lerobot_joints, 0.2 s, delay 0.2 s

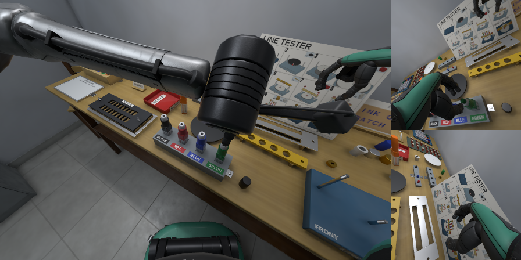R joints 142 93 -114 109 90 -70 5, 488 -417 202, 0 0 -100, 98 20 0, 47, tips 15 16 124, 24 77 125, 6 78 125, -10 40 66, -22 39 60. L joints 119 17 -91 127 69 -84 95, 360 -88 169, 0 -2 -100, -96 29 -1, 26, tips 15 -26 124, 24 -68 125, 6 -67 125, -10 -40 66, -22 -39 60. Torso joints 191. Base. Camera 166 -3 430, 63 -2 -78, -3 -100 1
{"right_j1.pos": 142.2, "right_j2.pos": 93.3, "right_j3.pos": -114.1, "right_j4.pos": 109.0, "right_j5.pos": 90.3, "right_j6.pos": -70.1, "right_j7.pos": 5.3, "right_grip.pos": 49, "right_thumb_x.pos": 15.0, "right_thumb_y.pos": 15.9, "right_thumb_z.pos": 124.1, "right_index_x.pos": 24.4, "right_index_y.pos": 77.3, "right_index_z.pos": 124.8, "right_middle_x.pos": 5.8, "right_middle_y.pos": 77.9, "right_middle_z.pos": 124.8, "right_ring_x.pos": -10.0, "right_ring_y.pos": 40.1, "right_ring_z.pos": 65.9, "right_little_x.pos": -21.6, "right_little_y.pos": 38.7, "right_little_z.pos": 59.8, "left_j1.pos": 119.3, "left_j2.pos": 17.3, "left_j3.pos": -91.1, "left_j4.pos": 126.5, "left_j5.pos": 69.1, "left_j6.pos": -84.5, "left_j7.pos": 95.4, "left_grip.pos": 27, "left_thumb_x.pos": 14.9, "left_thumb_y.pos": -26.4, "left_thumb_z.pos": 124.3, "left_index_x.pos": 23.5, "left_index_y.pos": -67.7, "left_index_z.pos": 125.3, "left_middle_x.pos": 6.2, "left_middle_y.pos": -67.3, "left_middle_z.pos": 124.9, "left_ring_x.pos": -9.8, "left_ring_y.pos": -40.3, "left_ring_z.pos": 66.0, "left_little_x.pos": -21.7, "left_little_y.pos": -39.3, "left_little_z.pos": 59.5, "t1.pos": 190.5, "forward.pos": 0.0, "left.pos": 0.0, "turn_left.pos": 0.0}

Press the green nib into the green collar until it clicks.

{"right_j1.pos": 142.5, "right_j2.pos": 93.4, "right_j3.pos": -113.8, "right_j4.pos": 109.1, "right_j5.pos": 90.4, "right_j6.pos": -70.5, "right_j7.pos": 5.3, "right_grip.pos": 49, "right_thumb_x.pos": 14.8, "right_thumb_y.pos": 15.9, "right_thumb_z.pos": 124.1, "right_index_x.pos": 24.4, "right_index_y.pos": 76.8, "right_index_z.pos": 124.7, "right_middle_x.pos": 5.7, "right_middle_y.pos": 77.2, "right_middle_z.pos": 124.8, "right_ring_x.pos": -10.1, "right_ring_y.pos": 40.1, "right_ring_z.pos": 65.9, "right_little_x.pos": -21.3, "right_little_y.pos": 38.7, "right_little_z.pos": 59.8, "left_j1.pos": 119.8, "left_j2.pos": 15.7, "left_j3.pos": -91.0, "left_j4.pos": 122.5, "left_j5.pos": 70.0, "left_j6.pos": -84.4, "left_j7.pos": 92.4, "left_grip.pos": 28, "left_thumb_x.pos": 15.0, "left_thumb_y.pos": -26.2, "left_thumb_z.pos": 124.3, "left_index_x.pos": 23.6, "left_index_y.pos": -67.7, "left_index_z.pos": 125.4, "left_middle_x.pos": 6.2, "left_middle_y.pos": -67.6, "left_middle_z.pos": 125.0, "left_ring_x.pos": -9.8, "left_ring_y.pos": -40.5, "left_ring_z.pos": 65.4, "left_little_x.pos": -21.5, "left_little_y.pos": -39.3, "left_little_z.pos": 59.2, "t1.pos": 188.4, "forward.pos": 0.0, "left.pos": 0.0, "turn_left.pos": 0.0}
